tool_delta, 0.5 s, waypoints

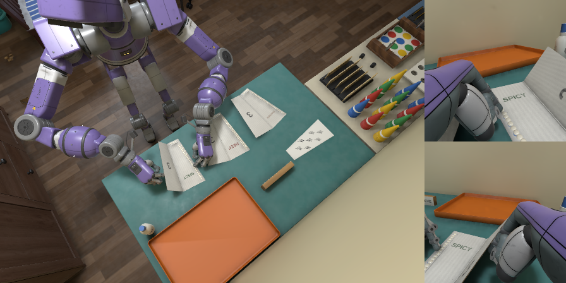R -186 966 233, 58 81 4, 45 -28 -85, 0, tips 21 44 80, 17 48 124, 6 44 75, -10 40 66. L -65 1008 287, -36 81 -47, -44 29 85, 0, tips 21 -44 80, 17 -48 124, 7 -44 74, -10 -40 66. Base. Camera 1021, 1 93 36, 100 -1 0

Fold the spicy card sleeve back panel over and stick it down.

R549506539500500500500t501501500i499500500m500500500r500500501 L494505509498499499500t500499500i499496502m500500500r500500500 B500500500
